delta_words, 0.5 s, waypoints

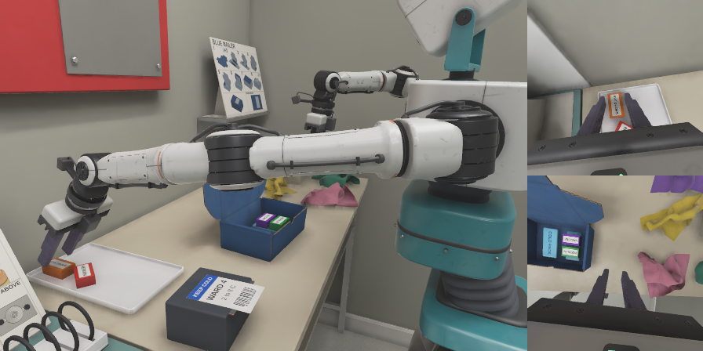R 160 255 1054, -10 99 5, 47 0 88, 30. L -442 379 682, -54 81 22, 38 0 92, 46. Base. Camera 429, 1 27 96, 100 -3 0

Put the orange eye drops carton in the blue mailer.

R right 0 L down 19 away 1 tipaway 0 close 16 B500500500
